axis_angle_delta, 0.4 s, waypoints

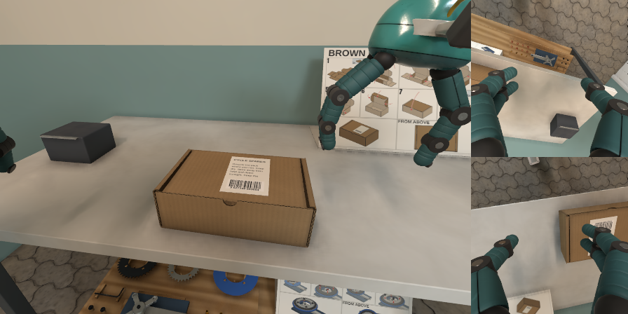R 423 -201 957, 1 13 -99, 33 94 13, 91, tips 0 -55 146, 12 54 147, -12 54 147. L 400 246 965, 14 1 -99, -1 100 1, 92, tips 0 55 145, 12 -54 147, -12 -54 147. Base. Head -6 27. Camera 199 -10 1065, 88 -10 -46, -11 -99 0

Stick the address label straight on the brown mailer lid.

right position: -1.7 -3.0 0.8; rotation: -0.42 -0.39 0.82 16.9; thumb: 0.0 0.0 0.0; index: 0.0 0.0 0.0; middle: 0.0 0.0 0.0
left position: 0.0 0.0 -0.1; rotation: 0.13 0.99 -0.04 0.1; gripper: 9.2; thumb: 0.0 0.0 0.0; index: 0.0 0.0 0.0; middle: 0.0 0.0 0.1
base: 0.0 0.0 0.0
